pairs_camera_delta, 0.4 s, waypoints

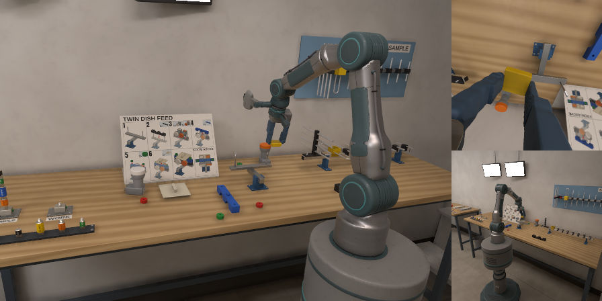R 190 -43 1444, -12 79 60, -98 -1 -18, 42. Base. Camera 631, 5 -94 -33

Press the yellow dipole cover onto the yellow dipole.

position x=+132 y=-48 z=+68 rotation rx=+0.5 ry=-3.3 rz=-1.4 grip=-10 | base forward=+0 left=+0 turn_left=+0.0
